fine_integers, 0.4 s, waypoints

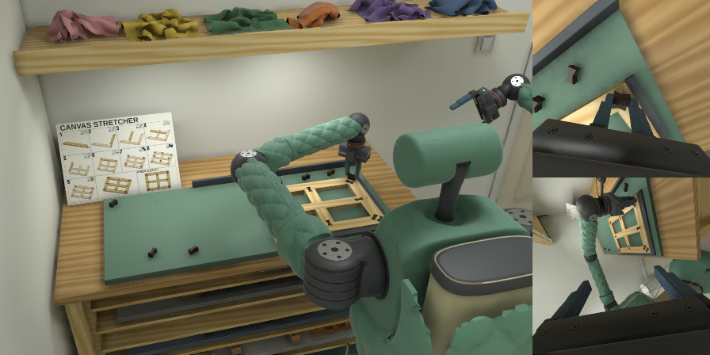R 631 -420 360, 3 86 -50, -10 -50 -86, 110. L 830 -144 72, 0 0 -100, -71 -71 0, 29. Base. Camera -743 615 1168, 81 -22 -55, -25 -97 0
63100,-41961,36028,-20948,1289,276,11000,83010,-14429,7221,-29027,12000,-6,2867,0,0,0

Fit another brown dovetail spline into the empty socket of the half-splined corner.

63079,-41984,36031,-20962,1286,271,11000,82937,-14469,6580,-29016,11999,-8,1767,-3,3,-2
